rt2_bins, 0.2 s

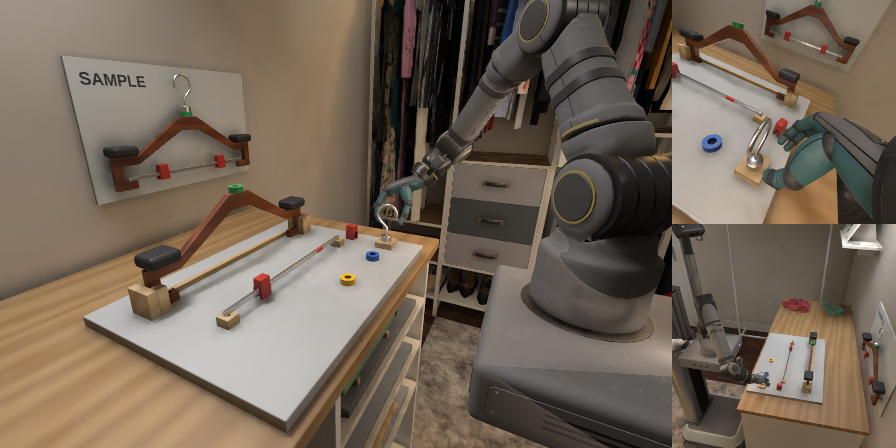R 413 -201 915, 0 47 -89, 100 0 0, 38, tips 13 15 104, 18 65 105, 4 65 105. Base. Camera 163 520 1166, 45 -83 -33, -88 -48 0

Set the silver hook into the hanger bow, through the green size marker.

0 127 128 123 129 128 128 135 128 128 128 128 128 128 128 128 128 128 128 128
